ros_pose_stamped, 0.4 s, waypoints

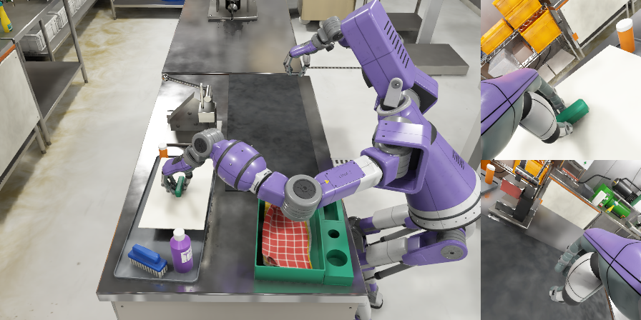R 485 -264 198, 10 2 -100, 98 15 10, 24, tips 15 27 124, 21 67 125, 4 67 125, -13 67 121. L 665 387 94, 0 0 -100, -98 -19 0, 12, tips 17 -32 124, 21 -60 125, 5 -58 125, -12 -56 121. Base. Camera 157 1186 958, 28 -72 -63, -93 -36 0
right_pose: {position: {x: 0.4850, y: -0.2640, z: 0.1977}, orientation: {x: 0.650, y: 0.758, z: 0.038, w: 0.032}}
right_gripper: {position: 0.0244}
right_thumb: {thumb_x: 0.0149, thumb_y: 0.0272, thumb_z: 0.1241}
right_index: {index_x: 0.0210, index_y: 0.0666, index_z: 0.1248}
right_middle: {middle_x: 0.0042, middle_y: 0.0667, middle_z: 0.1250}
right_ring: {ring_x: -0.0129, ring_y: 0.0667, ring_z: 0.1212}
left_pose: {position: {x: 0.6654, y: 0.3874, z: 0.0938}, orientation: {x: -0.771, y: 0.636, z: -0.001, w: 0.001}}
left_gripper: {position: 0.0121}
left_thumb: {thumb_x: 0.0169, thumb_y: -0.0319, thumb_z: 0.1241}
left_index: {index_x: 0.0212, index_y: -0.0597, index_z: 0.1254}
left_middle: {middle_x: 0.0046, middle_y: -0.0583, middle_z: 0.1249}
left_ring: {ring_x: -0.0123, ring_y: -0.0564, ring_z: 0.1213}
base: {forward: 0.0000, left: 0.0000, turn_left: 0.000}

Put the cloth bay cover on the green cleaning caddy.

right_pose: {position: {x: 0.4846, y: -0.2640, z: 0.1978}, orientation: {x: 0.650, y: 0.758, z: 0.038, w: 0.032}}
right_gripper: {position: 0.0247}
right_thumb: {thumb_x: 0.0149, thumb_y: 0.0271, thumb_z: 0.1244}
right_middle: {middle_x: 0.0040, middle_y: 0.0662, middle_z: 0.1252}
left_pose: {position: {x: 0.5196, y: 0.3407, z: 0.1342}, orientation: {x: -0.737, y: 0.676, z: 0.001, w: 0.002}}
left_gripper: {position: 0.0000}
left_thumb: {thumb_x: 0.0169, thumb_y: -0.0589, thumb_z: 0.1131}
left_index: {index_x: 0.0202, index_y: -0.0430, index_z: 0.1184}
left_middle: {middle_x: 0.0048, middle_y: -0.0518, middle_z: 0.1219}
left_ring: {ring_x: -0.0121, ring_y: -0.0540, ring_z: 0.1203}
base: {forward: -0.0002, left: 0.0000, turn_left: 0.000}
